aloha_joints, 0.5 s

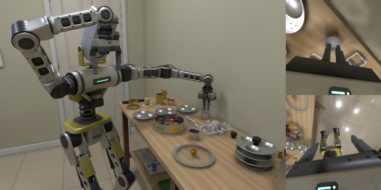R joints 153 32 -109 98 -37 102 -118, 317 -126 433, 0 0 -100, 0 -100 0, 110. L joints 85 67 -95 46 -85 81 -111, 444 611 76, 1 0 -100, 100 0 1, 16. Torso joints 384. Base. Camera 959 -643 557, -63 72 -28, 76 65 -2
[1.477, 1.169, -1.650, 0.804, -1.483, 1.419, -1.940, 0.15, 2.668, 0.567, -1.900, 1.705, -0.642, 1.774, -2.063, 1.00, 0.384, 0.000, 0.000, 0.000]

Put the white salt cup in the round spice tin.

[1.395, 1.141, -1.649, 0.768, -1.451, 1.349, -1.954, 0.31, 2.667, 0.566, -1.900, 1.704, -0.642, 1.774, -2.063, 1.00, 0.384, 0.000, 0.000, 0.000]
